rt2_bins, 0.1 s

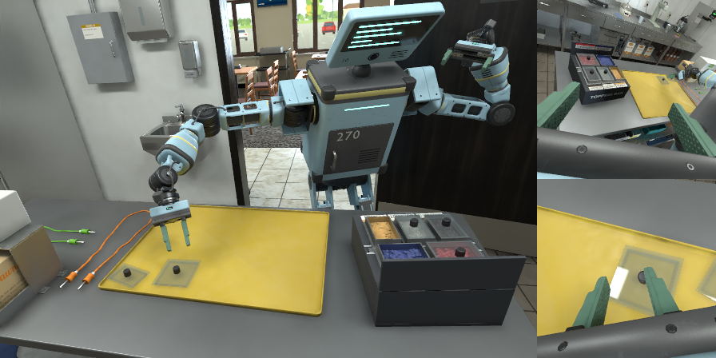R 442 -703 93, 68 14 -72, 19 -98 -1, 43. L 235 286 481, 61 -73 -30, -72 -67 19, 110. Base. Camera 1218 -518 653, -89 11 -44, 16 98 -7

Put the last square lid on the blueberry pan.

0 127 123 127 127 128 127 154 128 128 128 128 128 128 0 128 128 128
